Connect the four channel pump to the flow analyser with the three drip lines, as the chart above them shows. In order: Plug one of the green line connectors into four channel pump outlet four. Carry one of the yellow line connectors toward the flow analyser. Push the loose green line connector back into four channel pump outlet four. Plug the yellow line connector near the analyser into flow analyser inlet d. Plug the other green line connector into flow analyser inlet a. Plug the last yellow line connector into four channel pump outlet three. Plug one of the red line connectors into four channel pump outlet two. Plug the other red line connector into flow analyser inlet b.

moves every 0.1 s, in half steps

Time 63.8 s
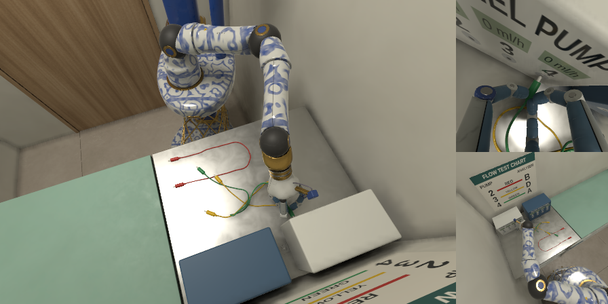C565 R532674280523583449406506467007t500486633i503509631m492505632e517615393

R501496494
R501498496
R501496496492500497500t500512493i493489492m511493491e505504509
R500492498485500494500t500513492i492488490m512492490e511508522
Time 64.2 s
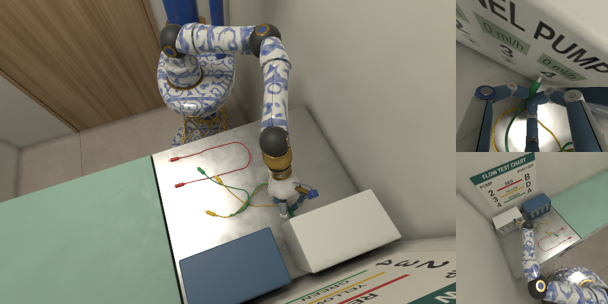C565 R532674279525581446406506467007t500486633i502509631m491505632e517615393

R500488500481502493500t500514491i491487489m514491488e512502530
R498488498477502493500t500515490i490487488m515491487e511500534
R498486498475502492500e513506538
R496486497475502492500
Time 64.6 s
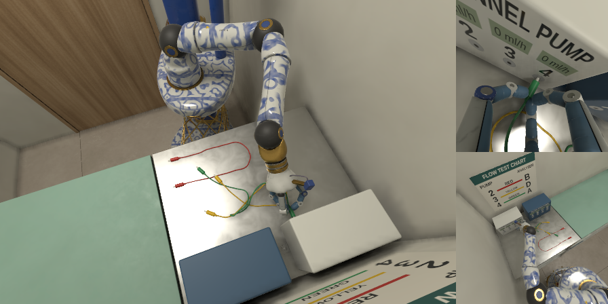C565 R532671279528569434406506466007t500485634i501508631m490504632e520616401

R496488497483502493500
hold
hold
hold
R499496496
